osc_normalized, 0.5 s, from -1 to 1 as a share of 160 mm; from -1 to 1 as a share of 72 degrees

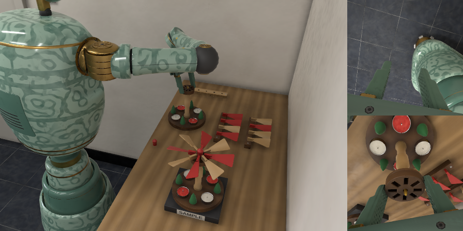R 432 -322 963, -8 -32 -94, 97 -25 0, 57. L 125 379 799, 0 0 -100, 33 -95 0, 44. Base. Camera -535 -897 1631, 67 45 -59, 55 -83 0

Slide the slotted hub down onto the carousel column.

[0.000, 0.001, -0.014, 0.000, 0.000, 0.000, 0.13, 0.000, 0.000, 0.000, 0.000, 0.000, 0.000, 0.21, 0.000, 0.000, 0.000]
